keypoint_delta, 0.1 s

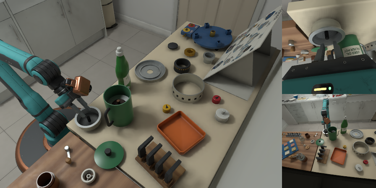R -276 700 533, 56 77 -32, 49 0 87, 28. Base. Camera 765, -3 74 67, 100 5 0

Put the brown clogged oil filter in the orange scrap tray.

R513430502495512515489511518
